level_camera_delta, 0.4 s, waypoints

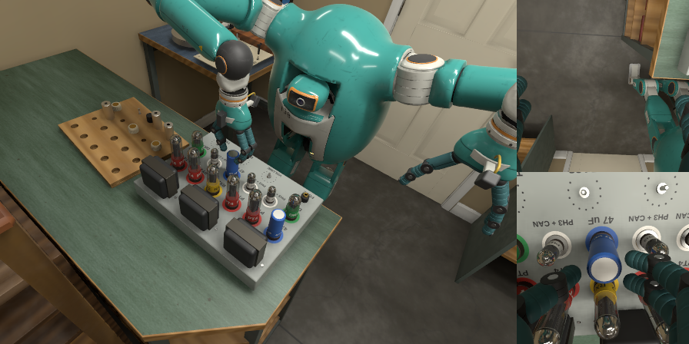R -11 504 535, 3 100 -2, 79 -3 -61, 38, tips 0 -28 145, 12 27 147, -12 26 147. L 376 377 319, 0 100 0, -79 0 61, 126, tips 0 75 145, 12 -74 147, -12 -74 147. Base. Camera 650, 8 73 68, 99 -11 0

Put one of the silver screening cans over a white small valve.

R463467532500500500507t500497501i500503500m500505500 L500500500 B500500500
